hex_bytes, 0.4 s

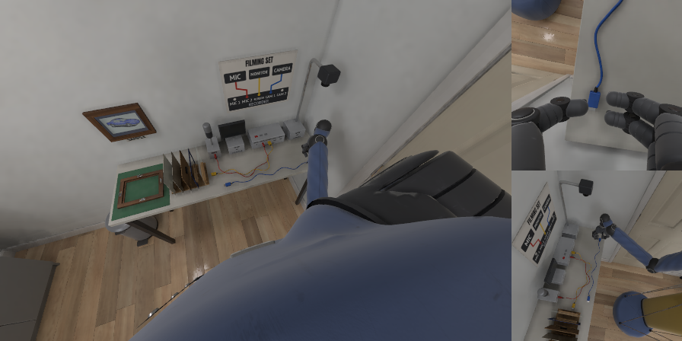R 347 879 670, -1 100 1, -43 -1 90, 23, tips 0 -23 159, 15 22 160, -15 22 160. Base. Camera 931, 0 84 55, 100 0 0

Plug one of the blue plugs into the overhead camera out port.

7EA7F17FE80A80280BDA4800800800800800800800800800800800800
